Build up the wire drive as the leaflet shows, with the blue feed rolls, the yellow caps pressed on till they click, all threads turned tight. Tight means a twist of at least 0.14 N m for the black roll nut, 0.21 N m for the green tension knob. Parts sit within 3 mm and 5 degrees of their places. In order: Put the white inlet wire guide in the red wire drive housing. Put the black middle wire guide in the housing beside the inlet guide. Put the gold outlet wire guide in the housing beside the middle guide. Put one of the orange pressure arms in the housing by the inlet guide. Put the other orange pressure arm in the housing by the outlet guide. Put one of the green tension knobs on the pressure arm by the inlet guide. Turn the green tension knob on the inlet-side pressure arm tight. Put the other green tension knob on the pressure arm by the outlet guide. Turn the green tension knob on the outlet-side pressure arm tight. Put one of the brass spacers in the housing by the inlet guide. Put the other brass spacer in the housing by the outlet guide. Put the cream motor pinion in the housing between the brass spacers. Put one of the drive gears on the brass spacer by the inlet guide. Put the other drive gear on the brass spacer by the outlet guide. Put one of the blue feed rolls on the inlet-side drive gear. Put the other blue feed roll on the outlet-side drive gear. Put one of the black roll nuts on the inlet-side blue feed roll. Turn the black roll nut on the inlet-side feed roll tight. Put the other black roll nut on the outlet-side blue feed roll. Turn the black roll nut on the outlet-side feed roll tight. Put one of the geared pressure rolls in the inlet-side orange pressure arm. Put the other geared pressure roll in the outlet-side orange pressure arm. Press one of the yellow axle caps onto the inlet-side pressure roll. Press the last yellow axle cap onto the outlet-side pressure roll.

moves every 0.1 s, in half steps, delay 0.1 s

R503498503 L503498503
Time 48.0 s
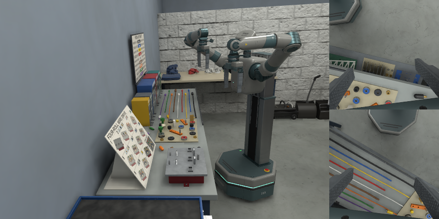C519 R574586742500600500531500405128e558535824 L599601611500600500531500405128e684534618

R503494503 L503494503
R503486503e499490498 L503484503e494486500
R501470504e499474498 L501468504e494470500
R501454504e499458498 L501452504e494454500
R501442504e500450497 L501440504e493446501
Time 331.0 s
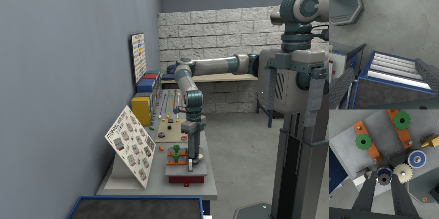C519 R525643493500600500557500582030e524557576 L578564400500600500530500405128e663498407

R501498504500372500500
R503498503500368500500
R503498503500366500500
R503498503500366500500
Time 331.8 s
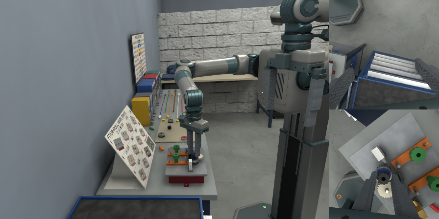C519 R525642493500600500420500560030e524560577 L578564400500600500530500405128e663498407

R503498503498366501500e500504497
R503498503498366501500
R501498502500366500500
R501498502500368500500
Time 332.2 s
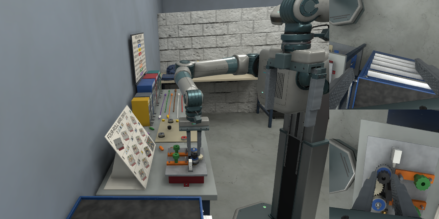C519 R525643493500600500401500486030e524560577 L578564400500600500530500405128e663497407

R501498502500368500500
R503498503500368500500
R501498504500366500500
R501498504500366500500
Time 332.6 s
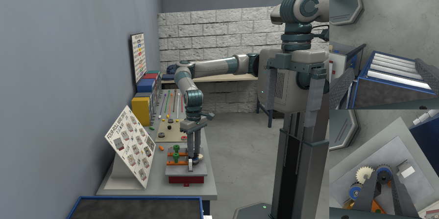C519 R525643493500600500440500420030e524561577 L578564400500600500530500405128e663497407

R501498504500366500500
R503498503500368500500
R501498502500368500500
R501498502500368500500
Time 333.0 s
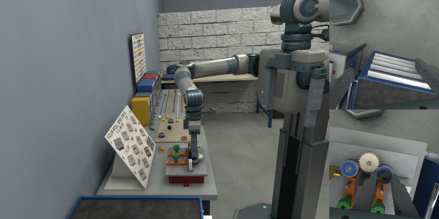C519 R525642493500600500514500401030e524562578 L578564400500600500530500405128e663497407

R501500502500372500500
R503504503500406500500
R503510503500448500500
R503510503
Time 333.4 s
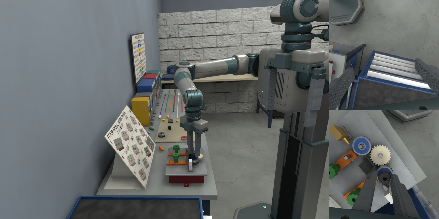C519 R525643493500600500572500431030e524563578 L578564400500600500530500405128e663497407

hold
hold
R500498503500500500470
hold
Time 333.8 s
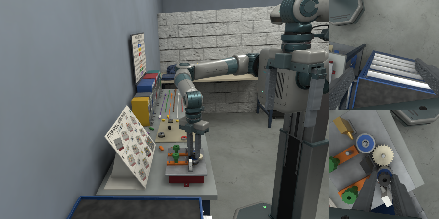C519 R525644493500600500575500434030e524563577 L578564400500600500530500405128e663497407

hold
hold
R500498503500506500500
R500498503500542500500
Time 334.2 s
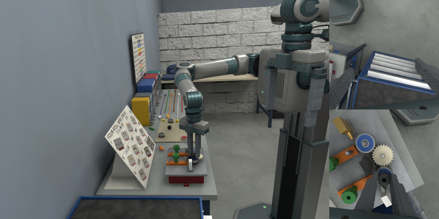C519 R525644493500600500575500434025e524563577 L578564400500600500530500405128e663497407

R500498503500586500500e500494494 Le492502499
R500498503501622502500
R500498503501636502500
R500498503500642500500
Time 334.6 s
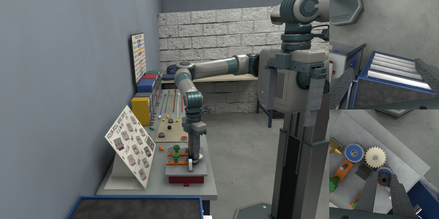C519 R525644493500600500526500403025e524562577 L578564400500600500530500405128e663497407

R500498503500642500500
R500498503500642500500
R500498503501642502500
R500498503500642500500
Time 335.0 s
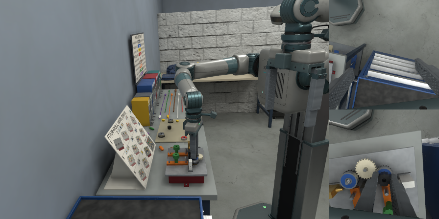C519 R525644493500600500446500416025e524562577 L578564400500600500530500405128e663497407

R500498503500642500500
R500498503500642500500e500494494
R500498503500642500500
R500498503500642500500
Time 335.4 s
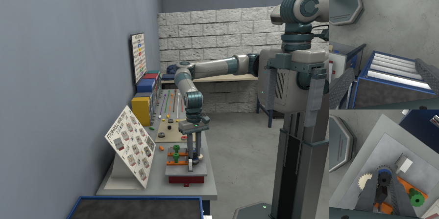C519 R525645493500600500401500484025e524561577 L578564400500600500530500405128e663498407

R500498503500640500500
R500498503500640500500
R500498503500640500500
R500498503500642500500
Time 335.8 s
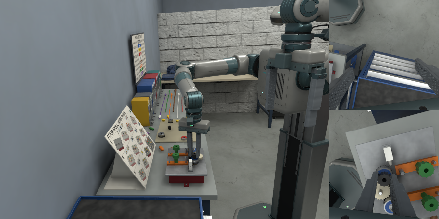C519 R525645493500600500421500562025e524561577 L578564400500600500530500405128e663498407

R500498503500642500500
R500498503500642500500
R500498503500638500500
R498498504500620500500
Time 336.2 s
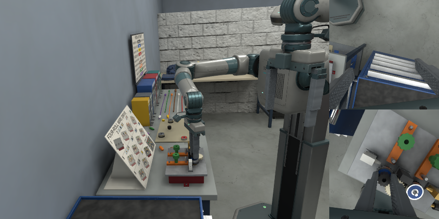C519 R526645493500600500492500600025e524561577 L578564400500600500530500405128e663498407

R498498504500598500500e502494496
R498498504500572500500
R498498504500552500500
R500498503500532500500
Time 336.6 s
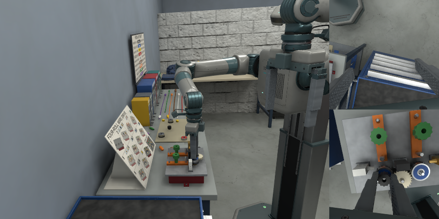C519 R526645493500600500539500592025e524560577 L578564400500600500530500405128e663498407

hold
hold
hold
hold
R500498503500504500511
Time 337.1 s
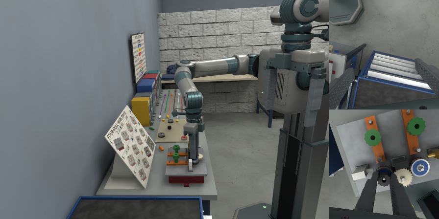C519 R525645493500600500545500589025e524560576 L578564400500600500530500405128e663498407

hold
hold
hold
hold
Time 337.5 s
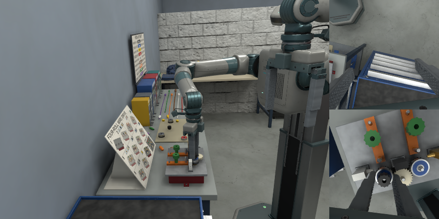C519 R525645493500600500546500589036e524560577 L578564400500600500530500405128e663498407

hold
hold
R503474503
R501452510498496501500
R496434532498486501500
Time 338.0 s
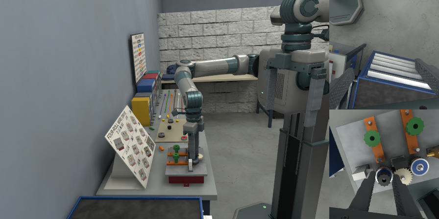C519 R525642493500600500546500589036e524558577 L578564400500600500530500405128e663498407

R491438563500472500500
R484460592500456500500
R480486612500444500500
R477506627500436500500
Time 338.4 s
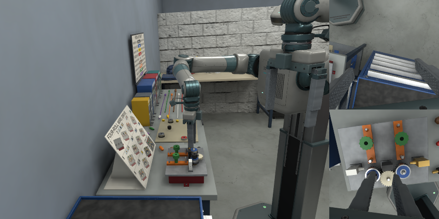C519 R523634506499600500525501597036e521553591 L578564400500600500530500405128e663498407

R476514636502434499503
R478516637502432499500
R476514636502430499500
R476514636502426499500e507508623
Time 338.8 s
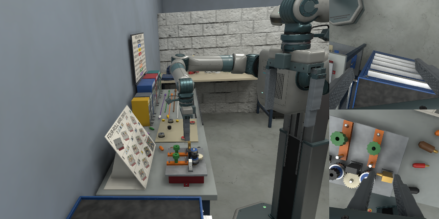C519 R518637528500600500485500599039e520555613 L578564400500600500530500405128e663498407

R476514636502424499500e514504625
R475516637500424500500e521504627
R475516637500424500500
R475516637500424500500
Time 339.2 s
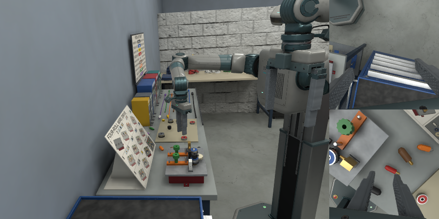C519 R514639551500600499444500583039e523556635 L578564400500600500530500405128e663498407

R478516637502424499500
R478516637500424500500
R476514636501424502500
R476516636501424502500e553502602
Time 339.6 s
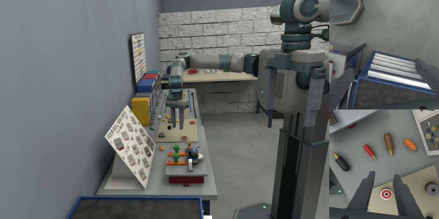C519 R510642574500600499413500550039e531558656 L578564400500600500530500405128e663498407

R478514634501424502500
R475514634502424499500
R475514634502424499500
R476516636502424499500
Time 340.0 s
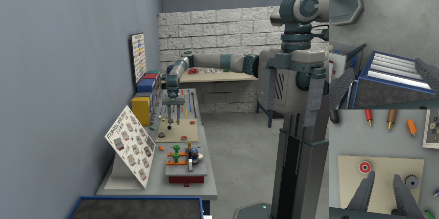C519 R505645597500600500400500508039e541559672 L578564401500600500530500405128e663498407

R478520634500426500500
R477524633501438502500e560510567
R479530626501454502500e552508555
R481536611501472502500e544510542
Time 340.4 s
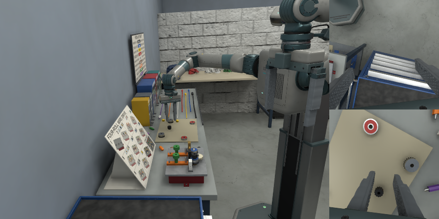C519 R501649619500600500405500470039e552561685 L578563401500600500530500405128e663498407

R484538590e529510528
R489532564
R492522543
hold
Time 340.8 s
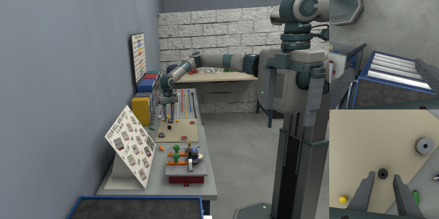C519 R499655632500600500407500464039e557562689 L578564401500600500530500405128e663498407

R501504510
hold
hold
hold
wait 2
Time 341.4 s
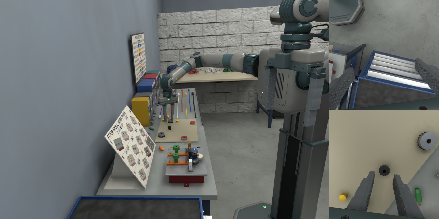C519 R498656634500600500406500465039e557563690 L578564401500600500530500405128e663498407

R502498496
hold
hold
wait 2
R503516500e491494492 Le495490497
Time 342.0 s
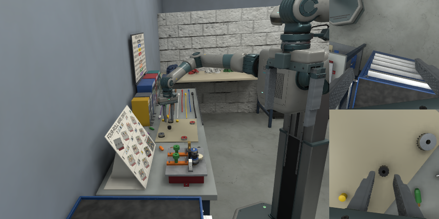C519 R498656633500600500406500465039e557563689 L578564401500600500530500405128e663498407

R504534499
R504552499
R503556500
R501548502
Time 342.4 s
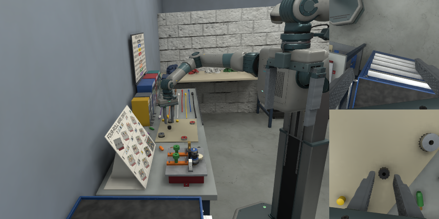C519 R499662633500600500406500465039e555563688 L578564401500600500530500405128e663497407

R501534502
R503518500
hold
R503500500
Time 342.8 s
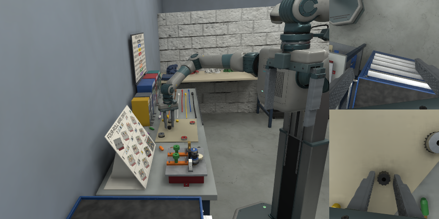C519 R499668633500600500406500465039e555565687 L578564401500600500530500405128e663497407

hold
hold
R501498502500500500461
hold
hold
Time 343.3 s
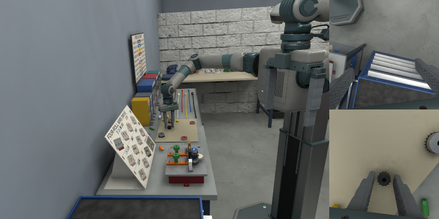C519 R499668633500600500406500465024e555565687 L578564401500600500530500405128e663497407

hold
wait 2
R502478499
R502452499
R503416497
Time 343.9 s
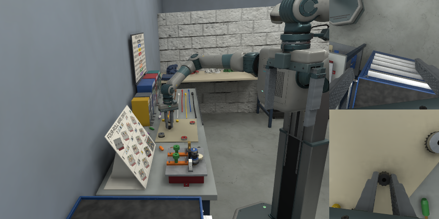C519 R498667633500600500406500465024e555564688 L578564401500600500530500405128e663497407

R503390492500498500500
R513386466500490500500
R518398435500478500500e480464480
R524428408502460499500
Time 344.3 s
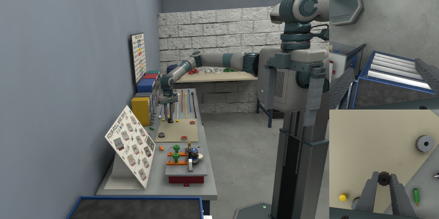C519 R499649630499600500408499462024e557559689 L578563401500600500530500405128e663496407

R527456393502444499500
R529476386500432497500
R530484385499428498500
R529484386499428498500e440486430
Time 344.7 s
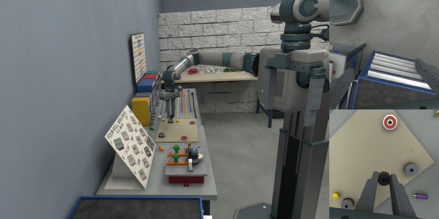C519 R503642612500600501425500434024e548556680 L578564400500600500530500405128e663496407

R530486387500428500500
R530484387500428500500
R529484386500428500500
R529484386499428498500
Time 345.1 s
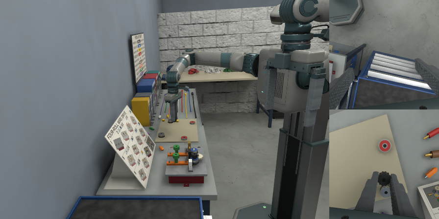C519 R508640592500600501459501409024e538554668 L578564401500600500530500405128e663497407

R529486386499426498500
R530484387497426500500e451490405
R530484387497428500500e454490403
R530484387498428501500e457488397
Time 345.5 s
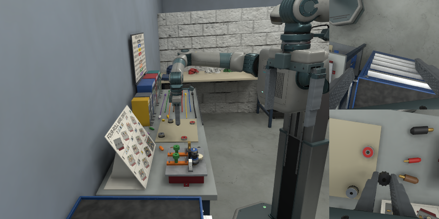C519 R513637573500600501502501400024e529552652 L578564400500600500530500405128e663496407

R530486387500428500500e460490392
R530486387500428500500
R529484386499428498500
R529484386497428500500
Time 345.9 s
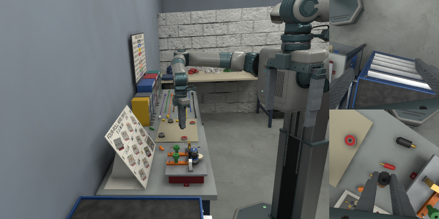C519 R517635553500600501543501410024e523551634 L578564400500600500530500405128e663497407

R530484387497428500500
R529484389498428501500
R529484389498428501500e491492384
R529488389498432501500
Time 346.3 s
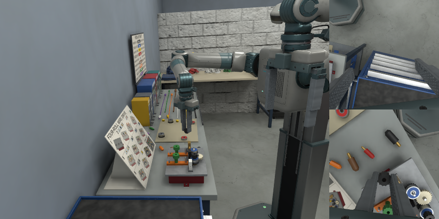C519 R522633533500600500577500436024e520550615 L578564400500600500530500405128e663496407

R527494393498438501500
R523514412498456501500
R518532438498474501500
R510540465
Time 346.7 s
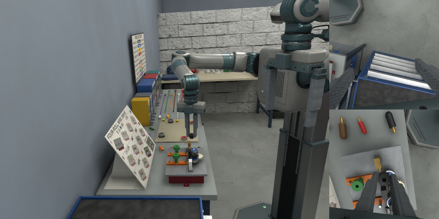C519 R526633516500600501594500465024e520552598 L578564400500600500530500405128e663496407

R505534485
R503520497
hold
R503502503
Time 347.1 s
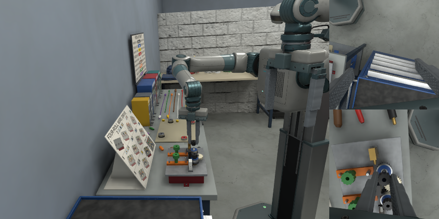C519 R527639513500600500594500467024e520555596 L578564400500600500530500405128e663496407

hold
hold
hold
hold
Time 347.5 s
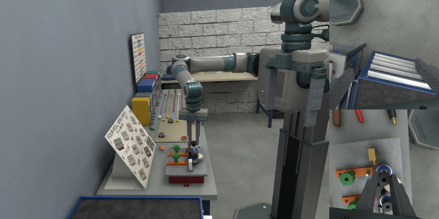C519 R527639512500600500594500467024e520555596 L578564400500600500530500405128e663496407

hold
R501498507
hold
hold
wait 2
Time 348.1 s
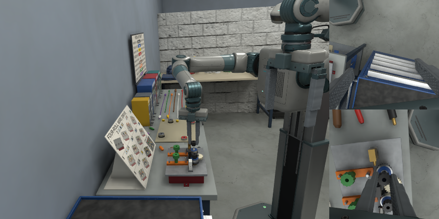C519 R527639513500600500594500467024e520555597 L578564400500600500530500405128e663496407

R501500502
R501504502
R500510503
R500512503
R500512503
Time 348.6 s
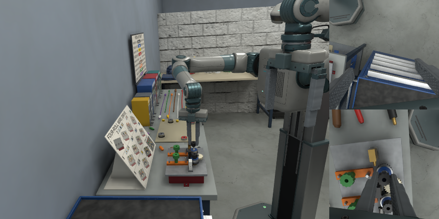C519 R527640513500600500594500467024e520556596 L578564400500600500530500405128e663496407

R501512502
R501512502
R503514503
R501498502
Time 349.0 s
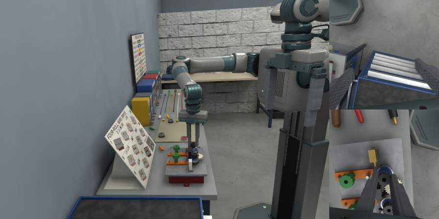C519 R527641513499600500594501467024e520557596 L578564400500600500530500405128e663496407

hold
hold
hold
hold
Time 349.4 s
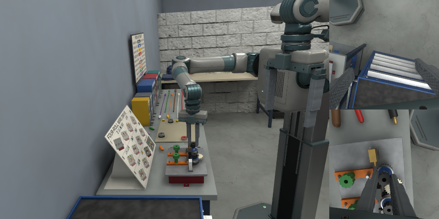C519 R526641513500600500594500467024e520556596 L578564400500600500530500405128e663496407

hold
R503498503
R503492503
R503486503
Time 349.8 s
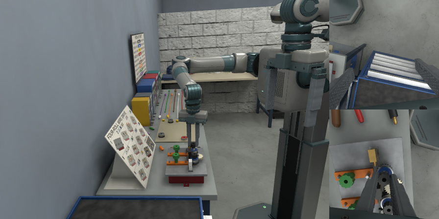C519 R527641513500600500594500467024e520556596 L578564400500600500530500405128e663496407

R503486503
hold
hold
hold
